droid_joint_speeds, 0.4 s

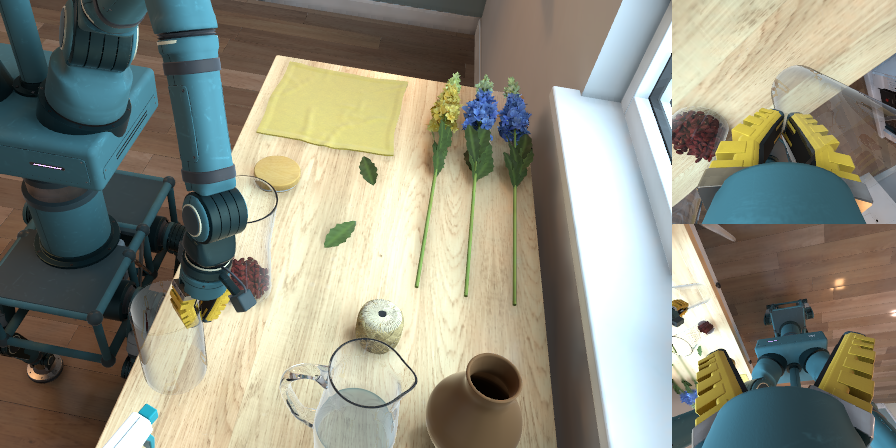R joints -36 16 3 84 -16 93 41, 429 -9 537, 0 0 -100, 0 -100 0, 87. L joints 28 29 -16 110 9 29 -5, 435 462 112, 15 -14 -98, 69 -70 20, 2. Torso joints 93. Camera 967 694 889, -70 -5 -71, -16 98 9

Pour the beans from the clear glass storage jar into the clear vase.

[0.00, 0.00, 0.00, 0.00, 0.00, 0.00, 0.00, 0.00, -0.01, -0.02, -0.01, 0.01, -0.01, 0.01, 0.01, 0.53, 0.000]
